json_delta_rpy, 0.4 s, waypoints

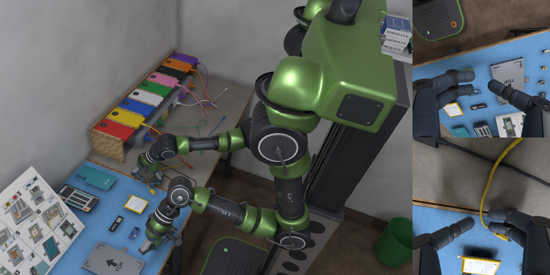R 526 50 10, 2 8 -100, -97 -26 -4, 19, tips 0 -18 130, 12 17 130, -12 17 131. L 328 332 122, 8 1 -100, 34 94 3, 18, tips 0 18 129, 12 -17 131, -12 -17 131. Base. Camera 76 763 1063, 21 -70 -68, -92 -37 9

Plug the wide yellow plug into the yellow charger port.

{"right": {"position": {"x": 0.0, "y": -0.2, "z": -10.8}, "rotation": {"roll": -0.1, "pitch": 0.1, "yaw": -0.6}, "grip": 0.14, "thumb": {"thumb_x": 0.0, "thumb_y": 2.0, "thumb_z": 0.0}, "index": {"index_x": 0.0, "index_y": -1.9, "index_z": 0.1}, "middle": {"middle_x": 0.0, "middle_y": -1.9, "middle_z": 0.0}}, "left": {"position": {"x": -0.1, "y": 0.0, "z": 0.0}, "thumb": {"thumb_x": 0.0, "thumb_y": 0.1, "thumb_z": -0.1}, "index": {"index_x": 0.0, "index_y": 0.6, "index_z": 0.0}, "middle": {"middle_x": 0.0, "middle_y": -0.1, "middle_z": -0.1}}}
